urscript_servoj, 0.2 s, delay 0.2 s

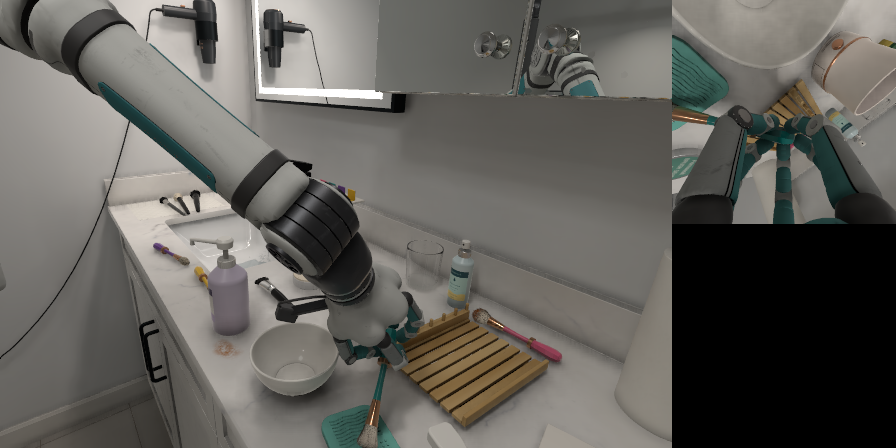R joints 84 46 82 49 43 -77, 259 -688 95, 54 -25 -80, 57 -58 57, 23, tips 0 -22 145, 14 -5 146, 11 16 144, -10 12 146, -21 -4 145. Torso joints 700. Base. Camera -173 -737 415, 90 27 -34, 29 -96 2
servoj([1.4700, 0.8046, 1.4237, 0.8588, 0.7486, -1.3431])
rq_move(219)
set_thumb([0.000, -0.022, 0.145])
set_index([0.014, -0.005, 0.146])
set_middle([0.011, 0.016, 0.144])
set_ring([-0.010, 0.012, 0.146])
set_little([-0.021, -0.004, 0.145])
set_torso([0.700])
set_base([0.000, 0.000, 0.0000])

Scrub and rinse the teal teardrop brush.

servoj([1.4547, 0.7357, 1.5500, 0.9148, 0.7038, -1.4019])
rq_move(243)
set_thumb([-0.001, -0.010, 0.139])
set_index([-0.005, 0.005, 0.133])
set_middle([0.005, 0.007, 0.139])
set_ring([0.004, -0.001, 0.135])
set_little([-0.001, -0.012, 0.136])
